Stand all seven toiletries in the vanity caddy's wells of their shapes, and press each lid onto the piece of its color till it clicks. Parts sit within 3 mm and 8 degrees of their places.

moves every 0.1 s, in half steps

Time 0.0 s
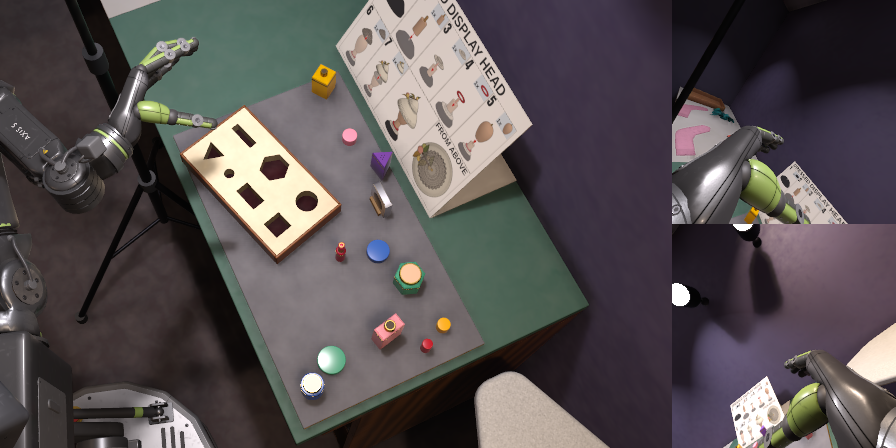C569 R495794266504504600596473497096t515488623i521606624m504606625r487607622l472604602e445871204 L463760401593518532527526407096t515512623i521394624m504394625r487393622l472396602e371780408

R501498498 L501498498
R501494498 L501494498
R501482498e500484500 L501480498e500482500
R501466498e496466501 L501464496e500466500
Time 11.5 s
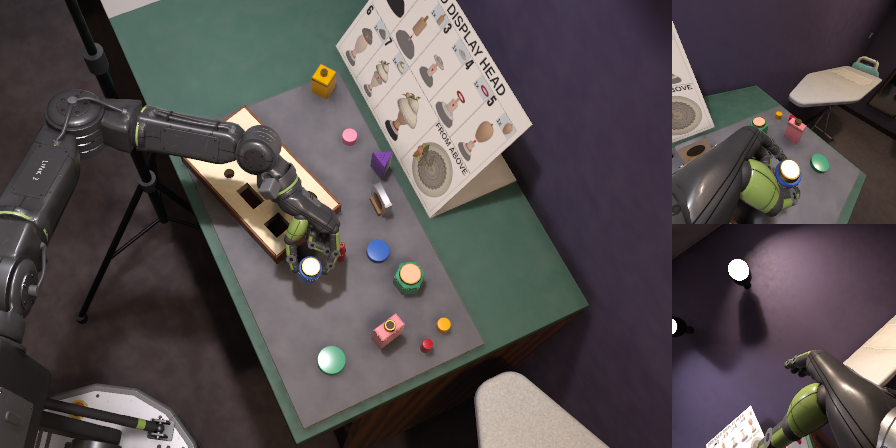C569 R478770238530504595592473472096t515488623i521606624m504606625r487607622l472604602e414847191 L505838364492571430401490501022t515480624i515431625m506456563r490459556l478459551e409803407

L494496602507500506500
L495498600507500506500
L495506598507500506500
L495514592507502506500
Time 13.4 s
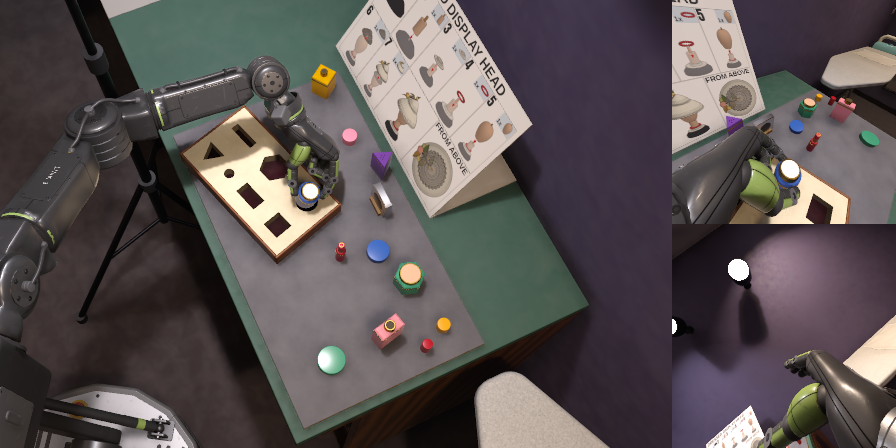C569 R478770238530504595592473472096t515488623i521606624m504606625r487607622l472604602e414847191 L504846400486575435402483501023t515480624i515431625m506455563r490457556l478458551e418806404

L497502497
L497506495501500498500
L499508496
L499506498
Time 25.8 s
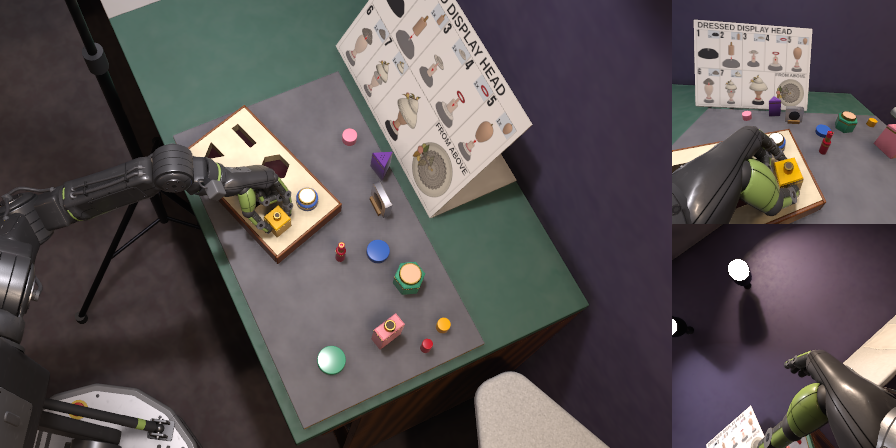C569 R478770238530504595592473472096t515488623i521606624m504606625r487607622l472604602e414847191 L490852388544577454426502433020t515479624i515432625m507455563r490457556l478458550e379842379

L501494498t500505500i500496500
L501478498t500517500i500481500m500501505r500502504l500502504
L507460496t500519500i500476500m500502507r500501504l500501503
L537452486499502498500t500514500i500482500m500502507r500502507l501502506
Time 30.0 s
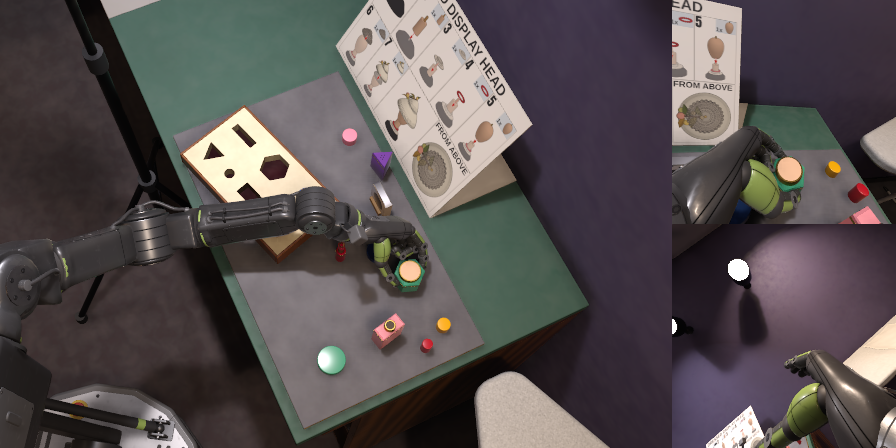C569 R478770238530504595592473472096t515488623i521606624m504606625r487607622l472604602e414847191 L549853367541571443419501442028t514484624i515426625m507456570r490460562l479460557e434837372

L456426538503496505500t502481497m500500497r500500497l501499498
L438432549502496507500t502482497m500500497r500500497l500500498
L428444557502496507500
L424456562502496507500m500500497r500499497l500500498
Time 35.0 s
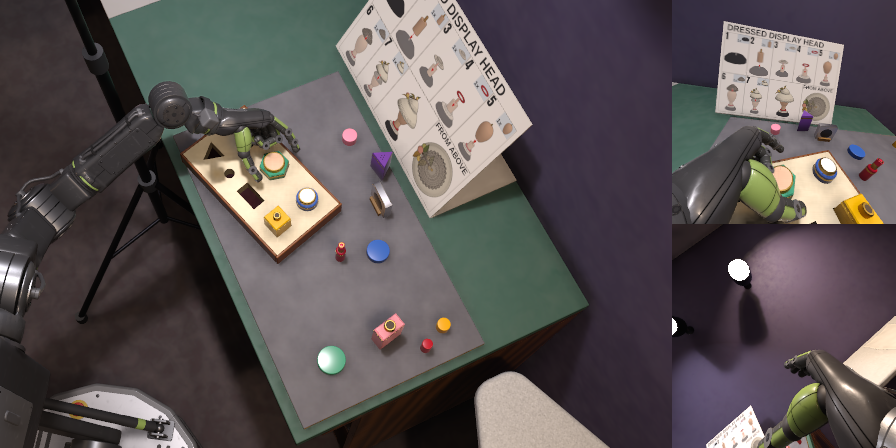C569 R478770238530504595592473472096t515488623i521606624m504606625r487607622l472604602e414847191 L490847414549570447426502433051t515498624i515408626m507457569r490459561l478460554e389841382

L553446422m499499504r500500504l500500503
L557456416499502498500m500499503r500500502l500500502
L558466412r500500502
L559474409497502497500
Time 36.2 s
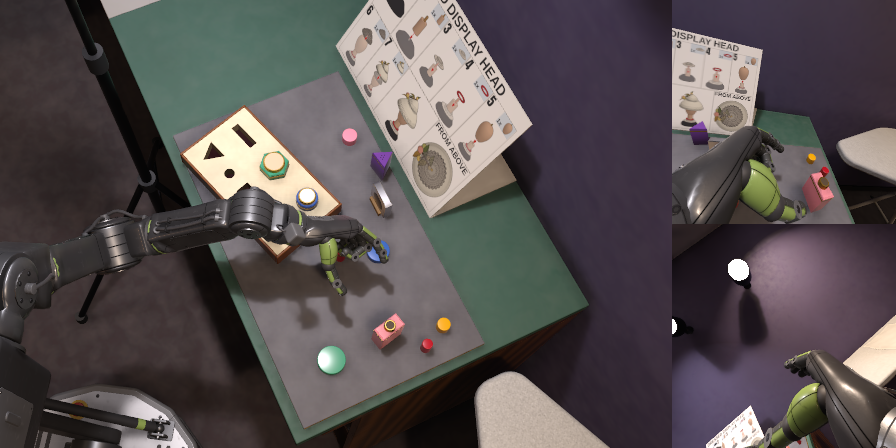C569 R478770238530504595592473472096t515488623i521606624m504606625r487607622l472604602e414847191 L528835356549565442423501437051t515498625i515408626m507457574r490460566l479461560e420846369

L542520431499502498500
L529528448
L514528471
L503522490498500499500
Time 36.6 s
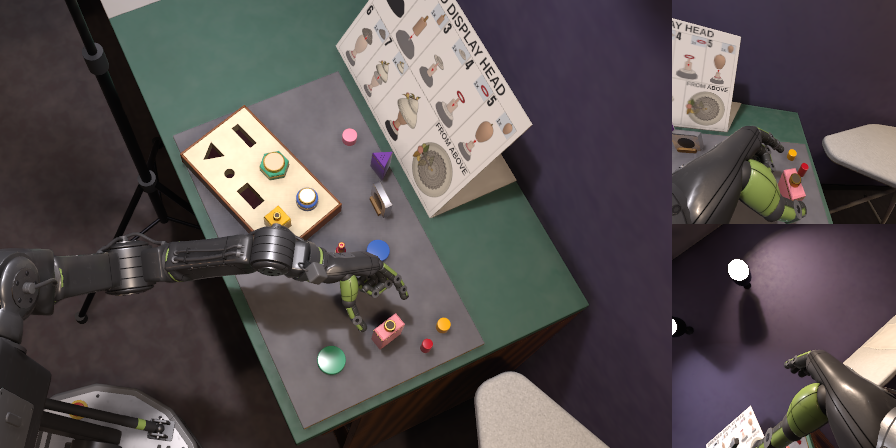C569 R478770238530504595592473472096t515488623i521606624m504606625r487607622l472604602e414847191 L536840344549564441422501437051t515498625i515408626m507457574r490460566l479461560e425848361

L498512499
L498504501
hold
hold
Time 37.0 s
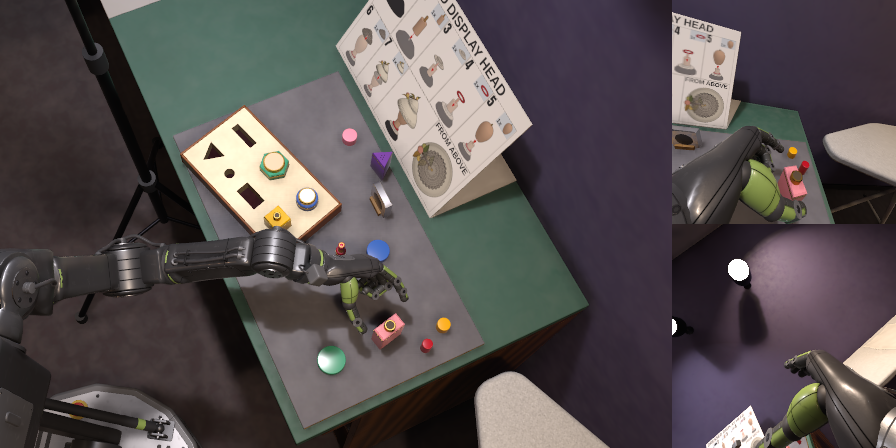C569 R478770238530504595592473472096t515488623i521606624m504606625r487607622l472604602e414847191 L536842344549564440422501437051t515498625i515408626m507457574r490460566l479461560e424849361

L498498499
hold
hold
hold
L498498501
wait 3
L502508494t500496500i500503500
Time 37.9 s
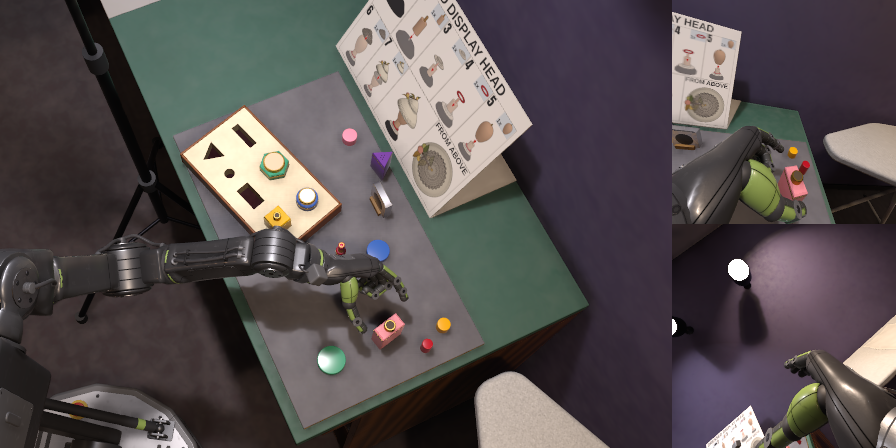C569 R478770238530504595592473472096t515488623i521606624m504606625r487607622l472604602e414847191 L536843344549564440422501437051t515498625i515408626m507457574r490460566l479461560e424849361

L506520487
L509526484t500496500i500503500
L508526486t500496500i500503500
L508522488t500496500i500503500
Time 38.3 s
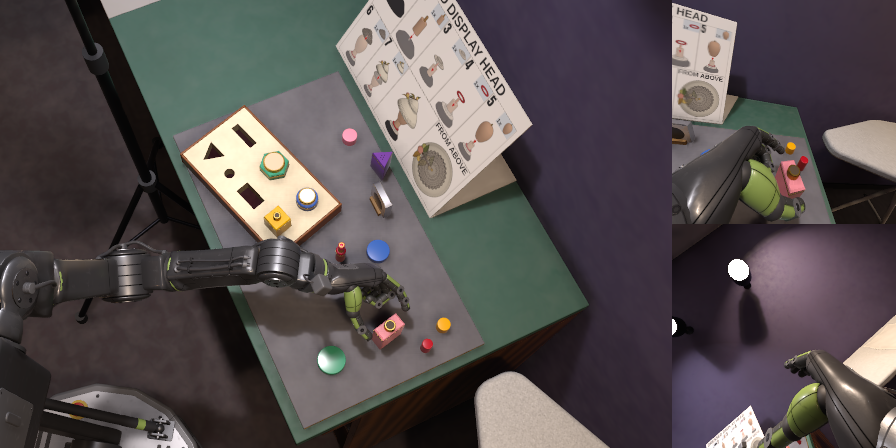C569 R478770238530504595592473472096t515488623i521606624m504606625r487607622l472604602e414847191 L538848342549564440422501437045t515494625i515412626m507457574r490460566l479461560e424850358

L505516489t500496500i500503500
L502510494t500496500i500503500
L499504498i500504500
L498502499t500497500
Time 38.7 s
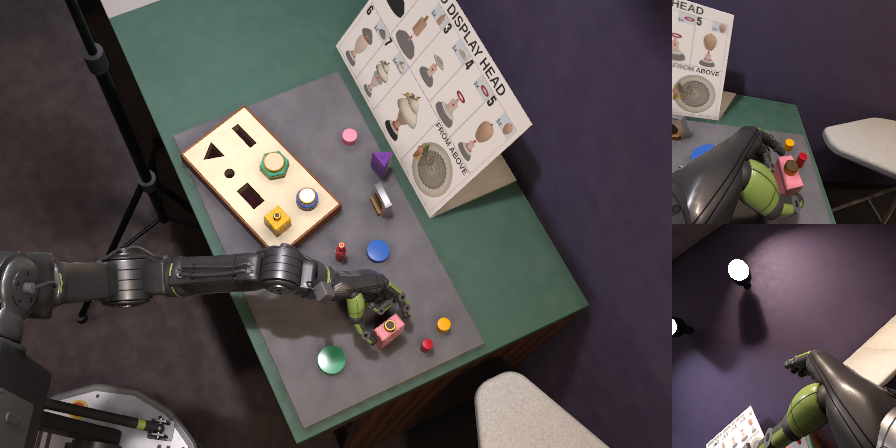C569 R478770238530504595592473472096t515488623i521606624m504606625r487607622l472604602e414847191 L539851340549564440422501437038t515489625i515416626m507457574r490460566l479461560e424850357

Lt500497500i500504500
Lt500497500i500504500
Lt500497500i500504500
Lt500497500i500505500
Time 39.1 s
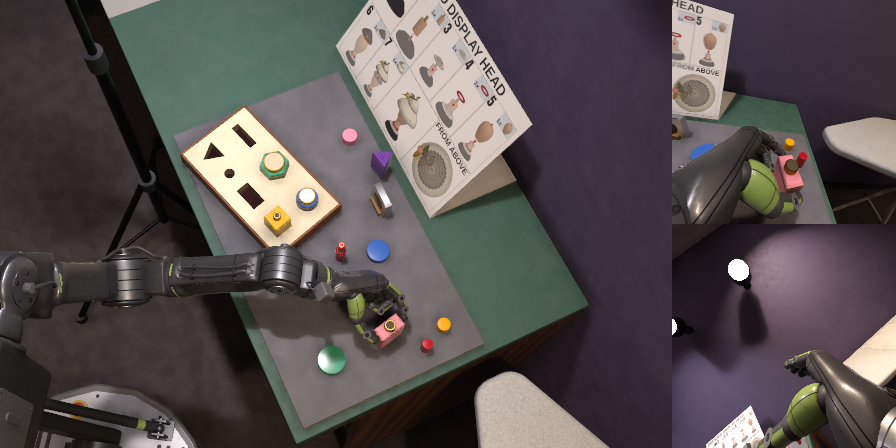C569 R478770238530504595592473472096t515488623i521606624m504606625r487607622l472604602e414847191 L539851340549564440422501437033t515486624i515421626m507457574r490460566l479461560e424850356

Lt500496500i500505500
Lt500496500i500506500
Lt500499500i500502500
Lt500493499i500508498m500500499r500500499l500500499
Lt501486498i502514497m500500497r500500497l500500497e503504490
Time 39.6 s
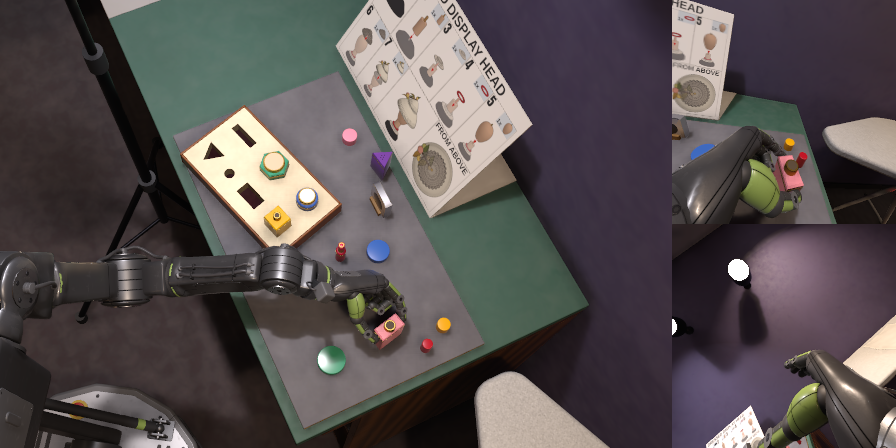C569 R478770238530504595592473472096t515488623i521606624m504606625r487607622l472604602e414847191 L539851340549564440422501437029t515484625i515424626m507457574r490460566l479461560e424850356

Lt501482497i502518496l501500497e503506480
Lm500500497r500500497
Lt501482497i502518497m500500497r500500497l501499497
Lm500500497
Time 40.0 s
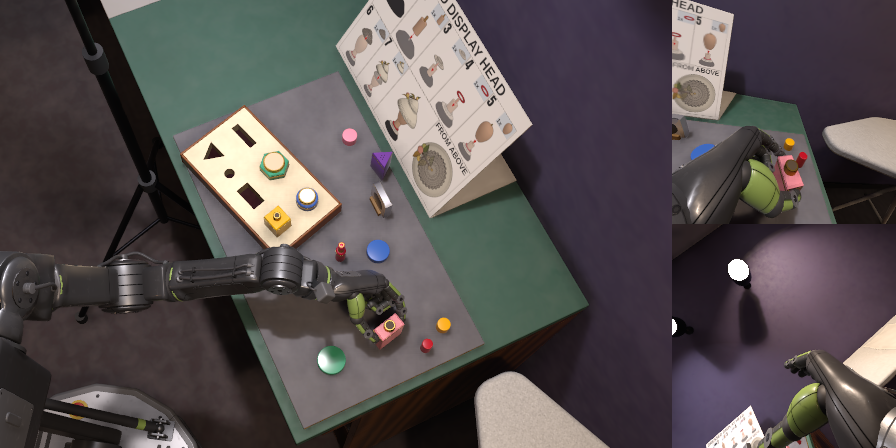C569 R478770238530504595592473472096t515488623i521606624m504606625r487607622l472604602e414847191 L539851340549564441422501437028t515483624i515425625m507457571r490460563l480461557e424851354

Lm500500497r500500497
Lm500500497r500500497l500500498
hold
L498486499500498500500m500500497r500499497l500500498
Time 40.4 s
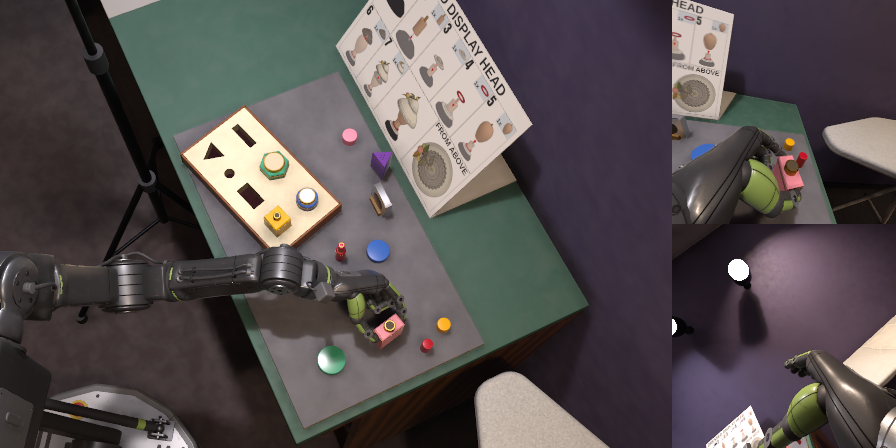C569 R478770238530504595592473472096t515488623i521606624m504606625r487607622l472604602e414847191 L539851340549564440422501437028t515483624i516426626m507456566r491460559l479460553e424851354

L496466501500494500500
L487444511500486500500
L470424527498478501500m500499498r499499499l500499499
L455416541498472501500
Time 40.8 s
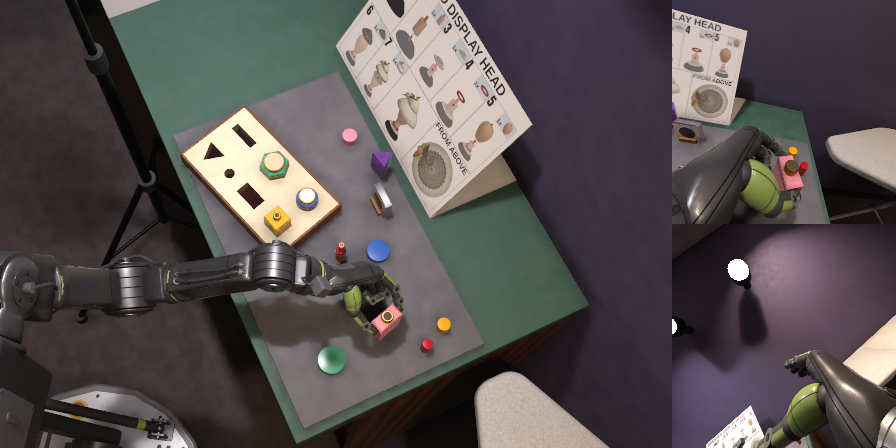C569 R478770238530504595592473472096t515488623i521606624m504606625r487607622l472604602e414847191 L536841343554564445429500430028t514483624i516426626m507456564r490459557l479460552e426851352

L441426554498468501500
L432442564497466503500t503482497r500499499l500499499
L429454569495466503500
L429464567495464503500
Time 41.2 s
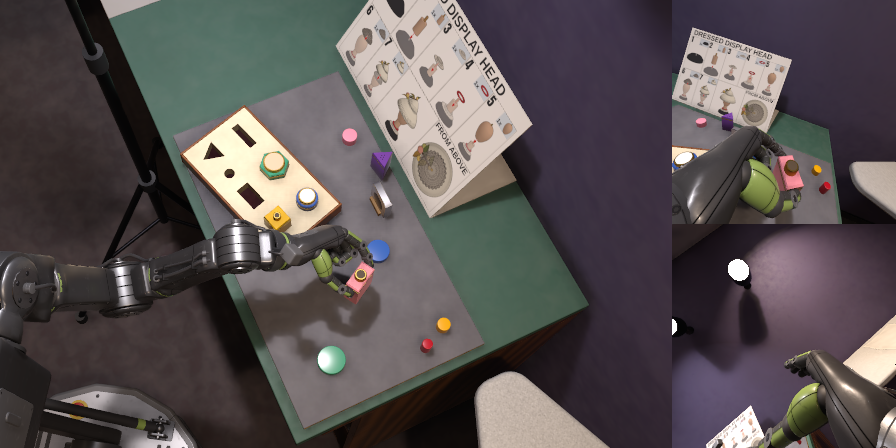C569 R478770238530504595592473472096t515488623i521606624m504606625r487607622l472604602e414847191 L523828357566563459449497414028t515483624i516426626m507455563r490458556l478459551e423852353

L430472563496462505500
L433480562496462505500
L438486559496464505500
L441488556498464508500e493500509
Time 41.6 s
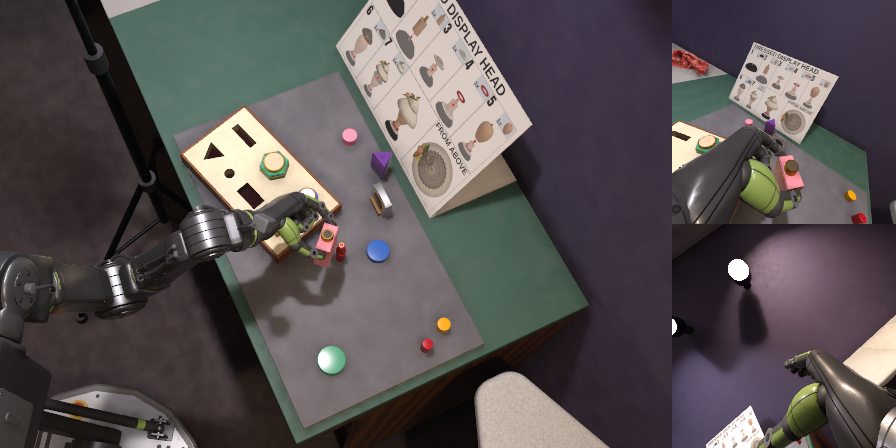C569 R478770238530504595592473472096t515488623i521606624m504606625r487607622l472604602e414847191 L510824369572564474472493404028t515483624i516426626m507455563r490458556l478458551e421853353

L444492553498462508500e497498510
L444496551496462505500e498500506
L447498547496464505500e499500504
L450500546498464508500e501498504
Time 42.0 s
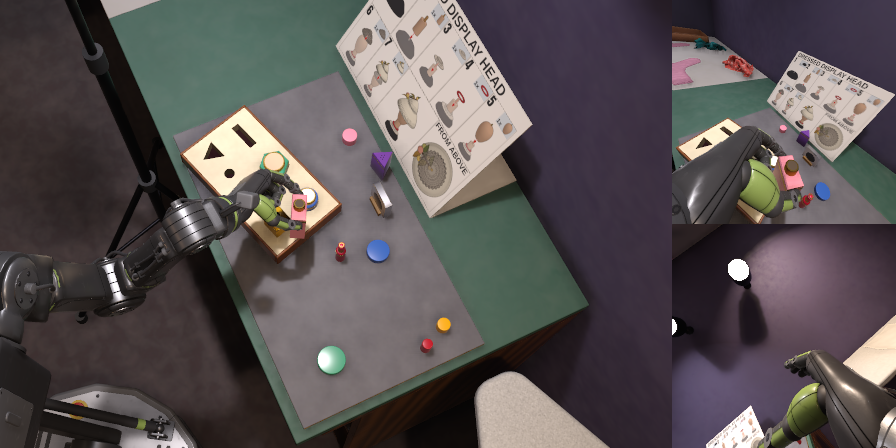C569 R478770238530504595592473472096t515488623i521606624m504606625r487607622l472604602e414847191 L497823383574567495503489401028t515483624i516426626m507455563r490458556l478458551e420853354

L453504543498464508500e501496504
L455506541498464508500e504500495
L455510541498462508500e514504473
L458514538498462506500e519506453
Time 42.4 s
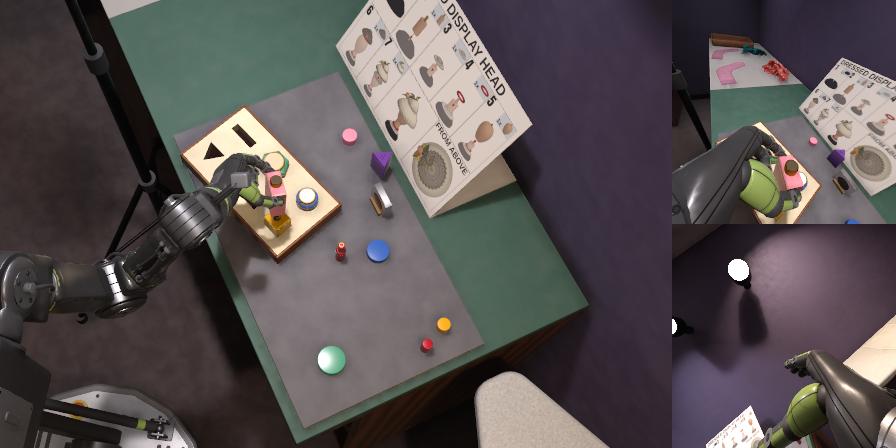C569 R478770238530504595592473472096t515488623i521606624m504606625r487607622l472604602e414847191 L487825394569571514531488406028t515483624i516426626m507455563r490458556l478458551e421853352

L461518535498464506500e515506463
L464524533498464508500e503504482
L467532530498464508500e496504491
L473534522498466506500e493504490
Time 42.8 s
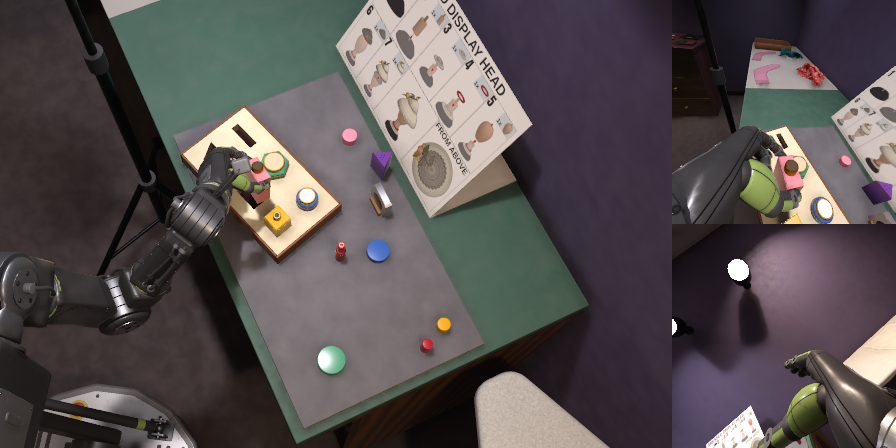C569 R478770238530504595592473472096t515488623i521606624m504606625r487607622l472604602e414847191 L479831402559574530556488418028t515483624i516426626m507455563r490458556l478458551e422854346

L484534512499472504500
L493530504499480504500
L496522501499490502500
L496514499500496500500
